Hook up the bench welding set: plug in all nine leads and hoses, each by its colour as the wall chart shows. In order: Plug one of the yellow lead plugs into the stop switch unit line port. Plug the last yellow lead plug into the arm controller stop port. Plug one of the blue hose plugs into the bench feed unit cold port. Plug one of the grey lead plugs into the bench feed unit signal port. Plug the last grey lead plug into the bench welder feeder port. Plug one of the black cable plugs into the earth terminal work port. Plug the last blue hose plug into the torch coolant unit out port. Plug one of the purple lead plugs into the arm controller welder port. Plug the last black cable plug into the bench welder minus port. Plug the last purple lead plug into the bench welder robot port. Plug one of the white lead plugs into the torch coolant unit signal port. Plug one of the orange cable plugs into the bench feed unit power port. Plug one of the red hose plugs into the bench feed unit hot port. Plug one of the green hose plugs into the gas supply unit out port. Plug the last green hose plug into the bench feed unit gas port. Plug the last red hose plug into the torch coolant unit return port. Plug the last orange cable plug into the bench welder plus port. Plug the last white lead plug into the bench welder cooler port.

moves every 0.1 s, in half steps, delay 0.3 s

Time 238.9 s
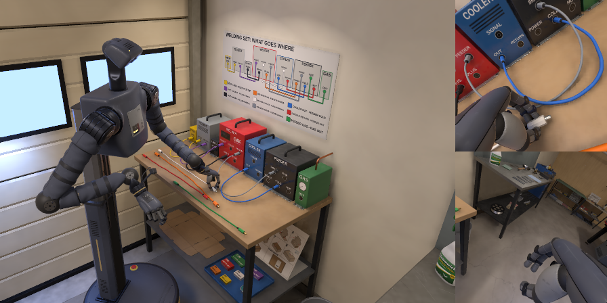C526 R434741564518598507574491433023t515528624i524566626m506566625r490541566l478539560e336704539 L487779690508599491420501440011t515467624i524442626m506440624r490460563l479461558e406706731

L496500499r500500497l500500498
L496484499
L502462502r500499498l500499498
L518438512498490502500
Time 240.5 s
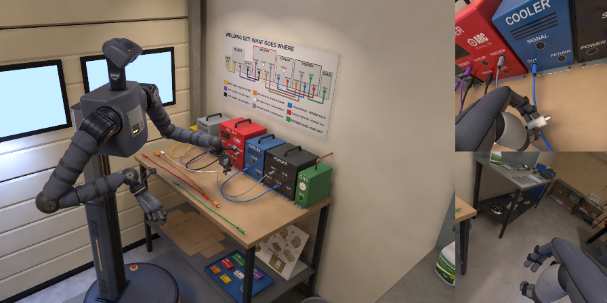C526 R434741564518598507574491433023t515528624i524566626m506566625r490541566l478539560e336704539 L506758703507598481468484407010t515467624i524442626m507440625r490457556l478458551e423709723

L520490513492462500500
L518492510492462500500e527502480
L518492510490464500500
L520492513490464498500
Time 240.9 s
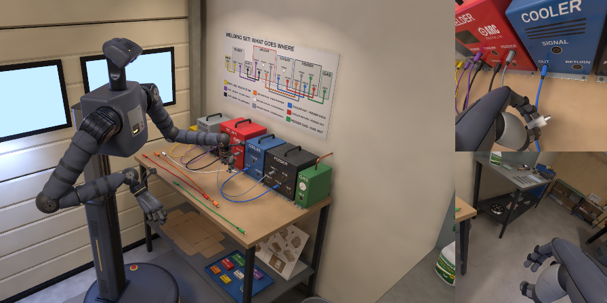C526 R434741564518598507574491433023t515528624i524566626m506566625r490541566l478539560e336704539 L511756706511597476495477403010t515467624i524442626m507440625r490457556l478458551e428711717

L520494513490464498500
L520494513490464498500
L520492513493464496500
L522492513493462496500
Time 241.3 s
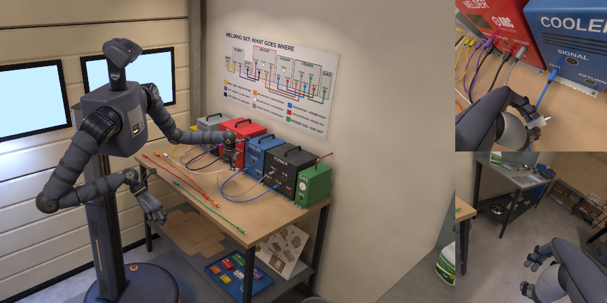C526 R434741564518598507574491433023t515528624i524566626m506566625r490541566l478539560e336704539 L516754708519594473522469408010t515467624i524442626m507440625r490457556l478458551e434711712

L527494516491462496500
L537496525493466494500
L544496533495472495500
L530496521497482497500
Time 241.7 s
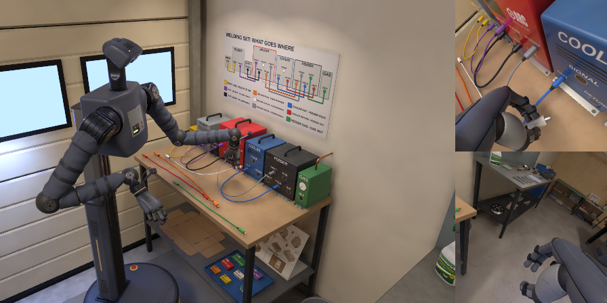C526 R434741564518598507574491433023t515528624i524566626m506566625r490541566l478539560e336704539 L521753711529592474547462420010t514467624i524442626m507440625r490457556l478458551e440710707

L510498509t504481494i497511496m499509496
hold
L498498500
hold
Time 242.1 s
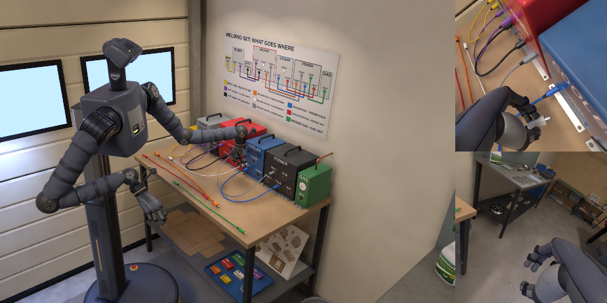C526 R435741564518598507574491433023t515528624i524566626m506566625r490541566l478539560e336704539 L528752716536590476558458431010t514467624i524442626m507440625r490457556l478458551e446707706

hold
hold
L500502498
hold
